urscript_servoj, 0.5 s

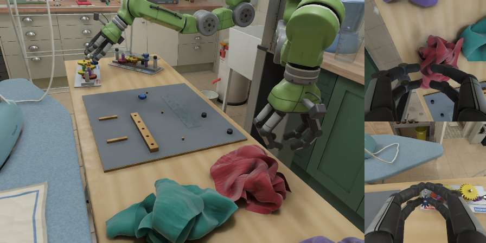R joints 3 -22 88 43 20 -75 112, 667 -226 129, 72 -4 -70, -7 -100 0, 0, tips 18 -6 146, 18 7 146, -18 12 147, -18 -13 146. L joints 49 -4 84 38 108 162 -139, 378 535 124, 0 0 -100, 95 -32 0, 17, tips 18 16 131, 18 -16 131, -18 -16 130, -18 16 130. Torso joints 703. Base. Camera 787 893 454, -37 -79 -49, -91 40 4
servoj([0.0459, -0.3801, 1.5353, 0.7546, 0.3537, -1.3074, 1.9586]) # right
rq_move(255) # right
set_thumb([0.018, -0.006, 0.146]) # right
set_index([0.018, 0.007, 0.146]) # right
set_middle([-0.018, 0.012, 0.147]) # right
set_ring([-0.018, -0.013, 0.146]) # right
servoj([0.8497, -0.0692, 1.4610, 0.6639, 1.8865, 2.8192, -2.4297]) # left
rq_move(221) # left
set_thumb([0.018, 0.016, 0.131]) # left
set_index([0.018, -0.016, 0.131]) # left
set_middle([-0.018, -0.016, 0.130]) # left
set_ring([-0.018, 0.016, 0.130]) # left
set_torso([0.703])
set_base([0.000, 0.000, 0.0000])

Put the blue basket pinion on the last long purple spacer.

servoj([0.2524, -0.2810, 1.4923, 0.6936, 0.3636, -1.2952, 1.9350]) # right
rq_move(254) # right
set_thumb([0.018, -0.003, 0.145]) # right
set_index([0.018, 0.004, 0.145]) # right
set_middle([-0.018, 0.006, 0.145]) # right
set_ring([-0.018, -0.008, 0.145]) # right
